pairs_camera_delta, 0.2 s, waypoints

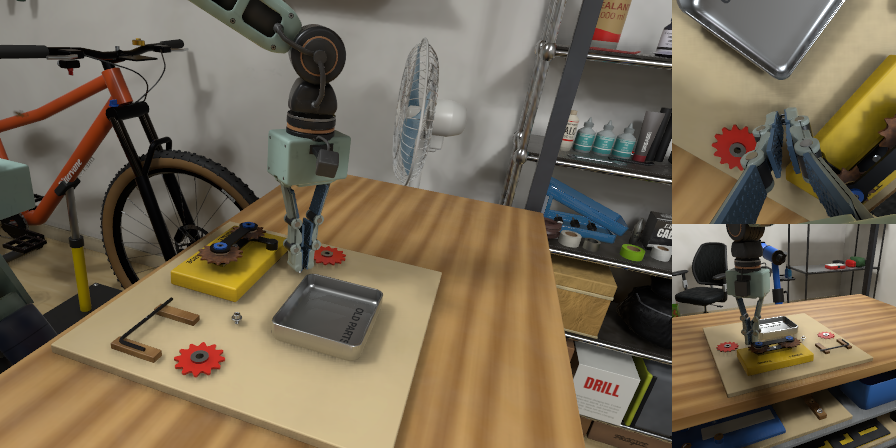R -51 46 697, -9 91 41, -83 15 -54, 6. Base. Camera 372, 10 -91 -41

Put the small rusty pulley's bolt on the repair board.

position x=+0 y=+1 z=+0 rotation rx=-0.1 ry=-0.1 rz=+0.0 grip=+15 | base forward=+0 left=+0 turn_left=+0.0
